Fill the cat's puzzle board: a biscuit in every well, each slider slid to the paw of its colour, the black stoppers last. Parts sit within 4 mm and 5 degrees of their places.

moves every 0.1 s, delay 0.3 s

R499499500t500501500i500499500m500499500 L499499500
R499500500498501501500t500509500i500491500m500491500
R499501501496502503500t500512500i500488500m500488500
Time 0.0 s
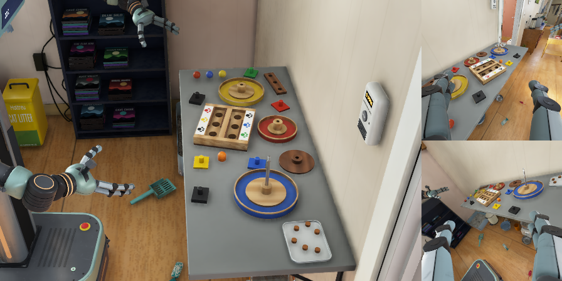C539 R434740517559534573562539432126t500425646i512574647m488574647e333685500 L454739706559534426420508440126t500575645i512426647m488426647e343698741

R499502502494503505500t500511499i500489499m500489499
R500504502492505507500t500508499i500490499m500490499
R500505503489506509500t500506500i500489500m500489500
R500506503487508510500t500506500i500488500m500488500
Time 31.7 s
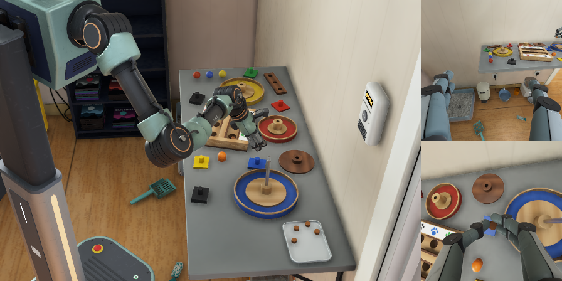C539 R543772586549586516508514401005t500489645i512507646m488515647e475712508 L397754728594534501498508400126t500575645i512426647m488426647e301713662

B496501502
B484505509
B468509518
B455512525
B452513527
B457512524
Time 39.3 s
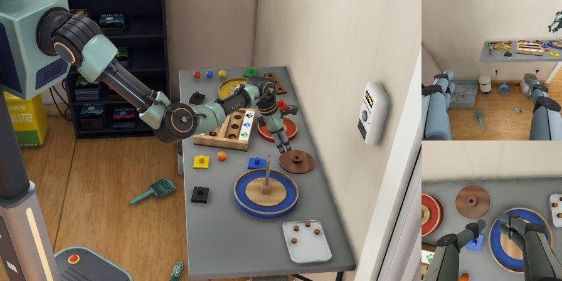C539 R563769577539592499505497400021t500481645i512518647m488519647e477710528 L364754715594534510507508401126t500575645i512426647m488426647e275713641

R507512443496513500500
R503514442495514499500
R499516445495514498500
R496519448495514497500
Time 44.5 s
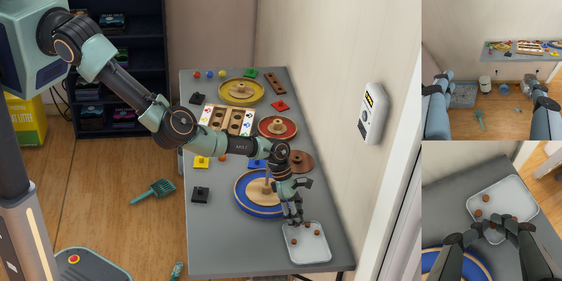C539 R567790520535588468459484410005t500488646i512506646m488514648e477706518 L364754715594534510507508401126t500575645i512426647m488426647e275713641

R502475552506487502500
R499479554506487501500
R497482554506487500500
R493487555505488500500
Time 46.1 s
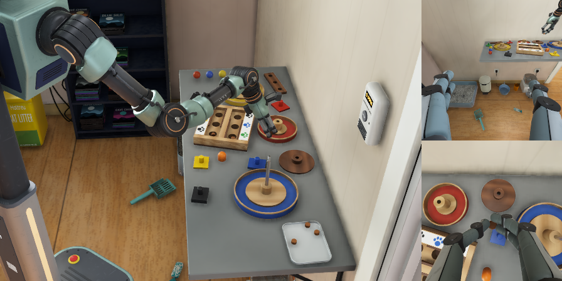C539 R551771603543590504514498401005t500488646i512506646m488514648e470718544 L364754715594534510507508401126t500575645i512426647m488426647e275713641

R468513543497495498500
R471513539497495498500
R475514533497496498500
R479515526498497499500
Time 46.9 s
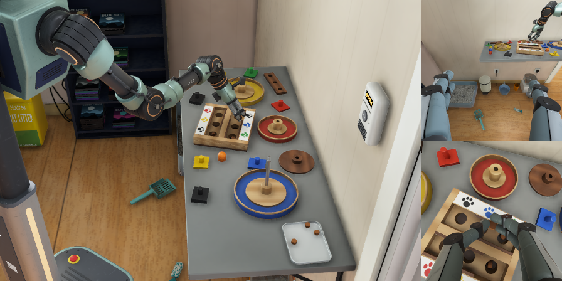C539 R528781638548588502527488404005t500488646i512506646m488514648e451723573 L364754715594534510507508401126t500575645i512426647m488426647e275713641

hold
hold
hold
hold
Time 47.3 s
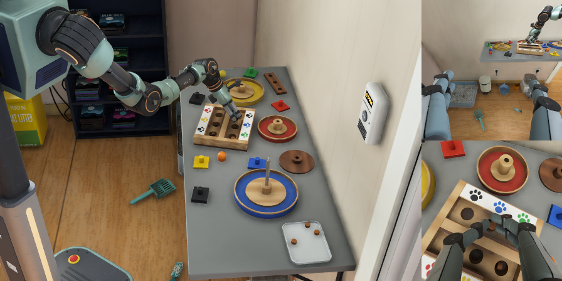C539 R525786641548588502528487405005t500488646i512506646m488514648e450722577 L364754715594534510507508401126t500575645i512426647m488426647e275713641

hold
hold
R501499498
hold
R501499498
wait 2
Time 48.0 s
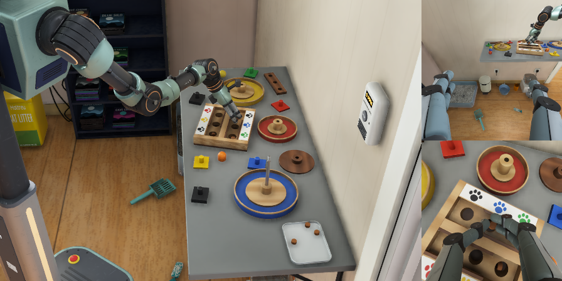C539 R526786641548588502528487405005t500488646i512506646m488514648e450721577 L364754715594534510507508401126t500575645i512426647m488426647e275713641

hold
R500506499
R500512499499499500500
R499513498
R499509499
R499505499
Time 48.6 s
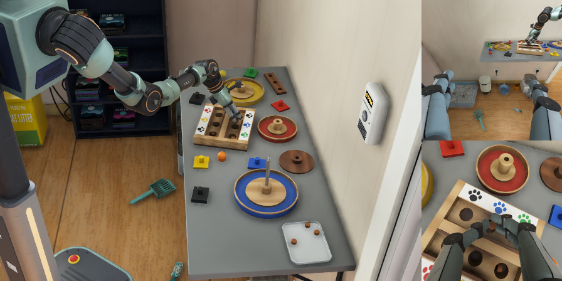C539 R526788641548588502528487405005t500488646i512506646m488514648e450721577 L364754715594534510507508401126t500575645i512426647m488426647e275713641

R500501499
hold
hold
Rt500502499m500496498
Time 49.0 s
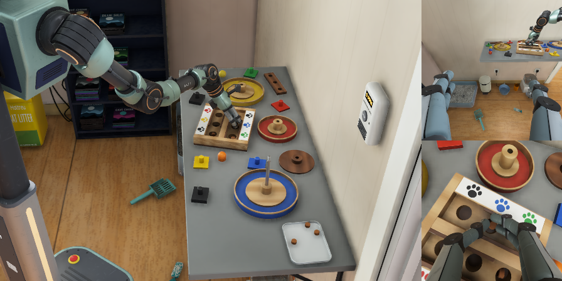C539 R526791641548588502528487405005t500488646i512506646m488514648e451720578 L364754715594534510507508401126t500575645i512426647m488426647e275713641

Rt500499500m500499500
Rt500498500i500502500m500502500
Rt500497500i500503500m500503500
Rt500497500i500505500m500504500
Rt500494499i500509500m500506499
Ri500509501m500503499
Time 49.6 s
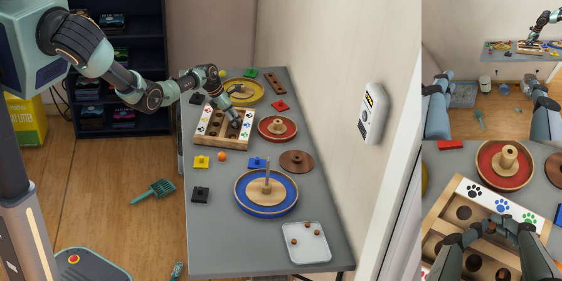C539 R526791641548588502528487405007t500486646i512506646m488515648e451720578 L364754715594534510507508401126t500575645i512426647m488426647e275713641

Rt500497500m500500499
hold
Rt500501500
hold
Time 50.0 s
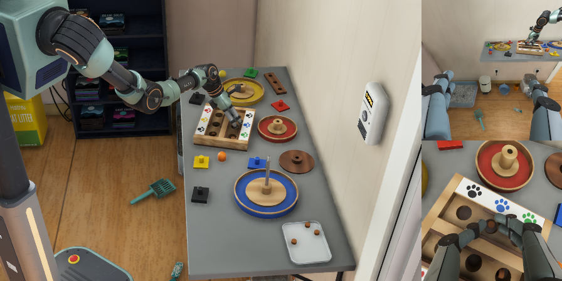C539 R526791641548588502528487405020t500481645i512515646m488520647e451720578 L364754715594534510507508401126t500575645i512426647m488426647e275713641

hold
R500489498t500499500i500501500
R501479496t500499500
R507470488501501500500
R513467478502501501500
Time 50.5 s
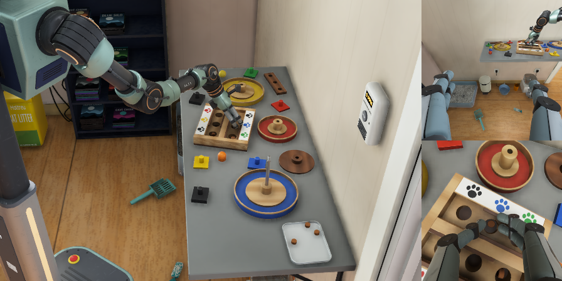C539 R526791641548588502528487405020t500481646i512517646m488519647e451720578 L364754715594534510507508401126t500575645i512426647m488426647e275713641

R519469466502501501500
R524471458502502501500
R527476453502502501500
R528479452502502501500
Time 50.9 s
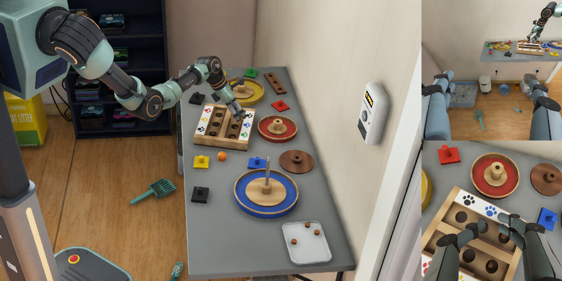C539 R529779635548588503528488405021t500480646i512518647m488519647e451723572 L364754715594534509507508401126t500575645i512426647m488426647e275713641

R527482451502503501500
R527483450502503502500
R527485449501503502500
R526486448501503501500
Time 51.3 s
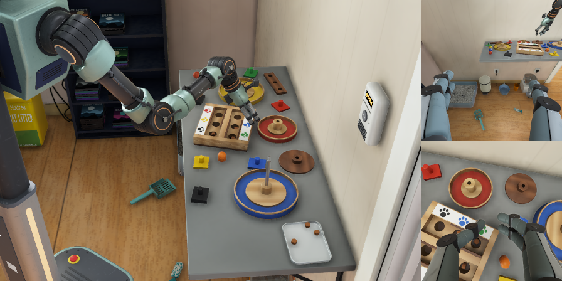C539 R540770616547588504525491404021t500480646i512518647m488519647e460724555 L364754715594534510507508401126t500575645i512426647m488426647e275713641

R525488447501503501500
R525489446501503501500
R523492446501503501500
R520495446500503501500
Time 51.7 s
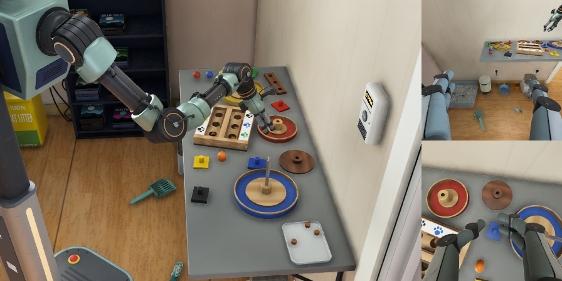C539 R550764596545589504521494402021t500480646i512518647m488519647e470718536 L364754715594534510507508401126t500575645i512426647m488426647e275713641

R518498445499504501500
R516500445499504501500
R514504444499505501500
R511508443498505500500
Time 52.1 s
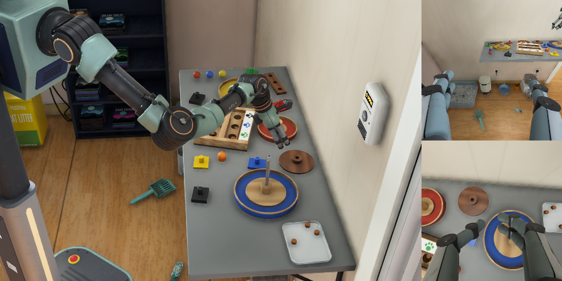C539 R559762574544590503517495402021t500480646i512518647m488519647e477705517 L364754715594534510507508401126t500575645i512426647m488426647e275713641

R507513443497505500500
R504516445497504499500
R502519445497504499500
R500520447497505499500
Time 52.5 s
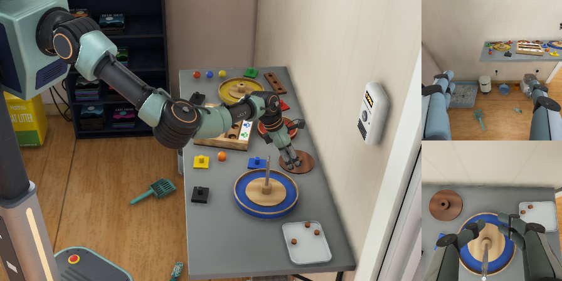C539 R565765551543590498510492401021t500480646i512518647m488519647e480691504 L364754715594534510507508401126t500575645i512426647m488426647e275713641

R499523448497505499500
R498525451497504499500
R497527456497504499500
R497525463497503499500
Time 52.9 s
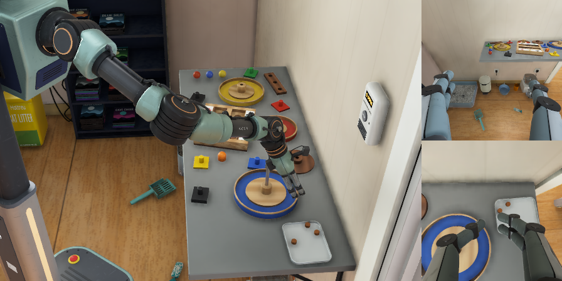C539 R565773529544589491504488401021t500480646i512518647m488519647e480683497 L364754715594534510507508401126t500575645i512426647m488426647e275713641

R498523472498502499500
R498520480498502499500
R498517488
R498512494
